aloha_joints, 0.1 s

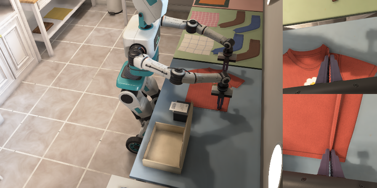R joints 87 26 -102 51 -84 77 -62, 612 -254 15, 0 0 -100, 100 -6 0, 5. L joints 85 2 -102 28 -81 79 -67, 633 118 15, 1 0 -100, 100 -6 1, 5. Torso joints 311. Base. Camera 508 -1650 1452, -22 69 -69, 97 23 -7
[1.482, 0.034, -1.785, 0.496, -1.421, 1.385, -1.171, 0.04, 1.514, 0.450, -1.784, 0.887, -1.459, 1.350, -1.084, 0.04, 0.311, 0.000, 0.000, 0.000]

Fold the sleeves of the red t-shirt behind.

[1.478, 0.027, -1.785, 0.483, -1.420, 1.385, -1.177, 0.05, 1.508, 0.449, -1.786, 0.884, -1.459, 1.347, -1.086, 0.05, 0.311, 0.000, 0.000, 0.000]
